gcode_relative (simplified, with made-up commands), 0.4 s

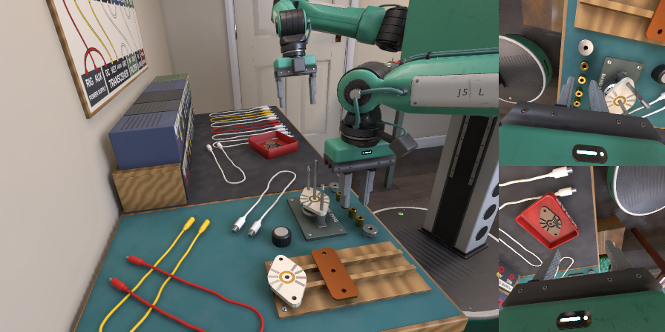R 494 -196 138, 7 26 -96, -96 29 1, 80. L 601 154 43, 0 1 -100, 96 -29 -1, 27. Base. Camera 956 490 359, -35 -82 -46, -90 43 -7

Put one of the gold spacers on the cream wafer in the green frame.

T2 G91 G1 X0.9 Y-0.5 Z-13.2
